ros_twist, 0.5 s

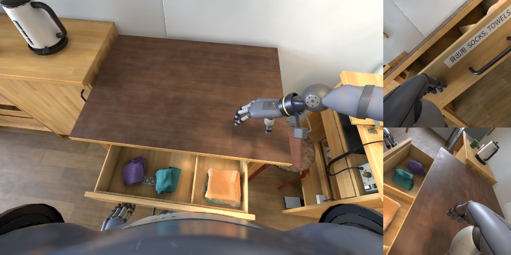R 424 -213 919, 0 0 -100, 34 94 0, 95, tips 15 -8 124, 21 102 125, 4 102 126, -12 102 122, -28 102 104. L 128 242 695, 28 -6 -96, -94 19 -28, 96, tips 15 12 123, 21 -104 125, 4 -102 126, -12 -105 122, -28 -104 102. Base. Head 0 62. Camera 113 0 1496, 47 0 -88, 0 -100 0

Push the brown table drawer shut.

right_twist: {linear: {x: 0.000, y: 0.000, z: 0.000}, angular: {x: 0.00, y: 0.00, z: 0.00}}
right_gripper: {position: 0.095}
right_thumb: {thumb_x: 0.000, thumb_y: 0.000, thumb_z: 0.000}
right_index: {index_x: 0.000, index_y: 0.000, index_z: 0.000}
right_middle: {middle_x: 0.000, middle_y: 0.000, middle_z: 0.000}
right_ring: {ring_x: 0.000, ring_y: 0.000, ring_z: 0.000}
right_little: {little_x: 0.000, little_y: 0.000, little_z: 0.000}
left_twist: {linear: {x: 0.064, y: -0.008, z: 0.000}, angular: {x: 0.00, y: 0.00, z: 0.00}}
left_gripper: {position: 0.096}
left_thumb: {thumb_x: 0.000, thumb_y: 0.000, thumb_z: 0.000}
left_index: {index_x: 0.000, index_y: 0.000, index_z: 0.000}
left_middle: {middle_x: -0.001, middle_y: -0.005, middle_z: -0.002}
left_ring: {ring_x: -0.001, ring_y: -0.002, ring_z: -0.002}
left_little: {little_x: 0.000, little_y: 0.000, little_z: 0.000}
cmd_vel: {linear: {x: 0.000, y: 0.000}, angular: {z: -0.002}}
head: {pan: 0.00, tilt: 0.00}
